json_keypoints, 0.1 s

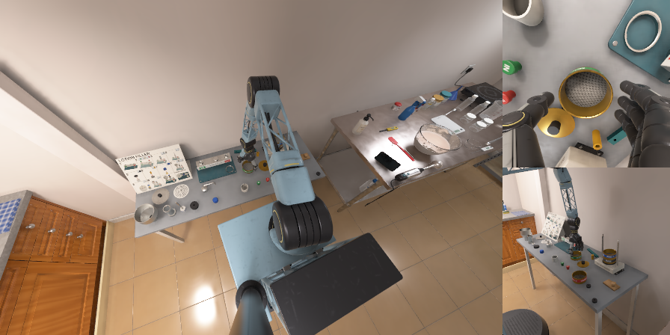R 684 -87 71, 0 0 -100, 93 37 0, 116, tips 0 -71 176, 30 68 178, 0 69 178, -30 68 178. Camera 3 177 1201, 48 -20 -85, -39 -92 0
{"arm": {"points": [683.7, -87.5, 190.9, 620.6, -112.8, 70.8, 747.1, -61.9, 71.0], "thumb": [0.0, -70.6, 176.1], "index": [30.3, 67.6, 178.0], "middle": [0.0, 69.1, 178.3], "ring": [-30.3, 68.1, 178.2]}}

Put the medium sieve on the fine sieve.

{"arm": {"points": [682.8, -87.1, 169.7, 620.5, -112.1, 49.6, 745.6, -61.8, 49.9], "thumb": [0.0, -69.6, 176.1], "index": [30.3, 66.2, 178.1], "middle": [0.0, 70.1, 178.3], "ring": [-30.3, 66.8, 178.3]}}
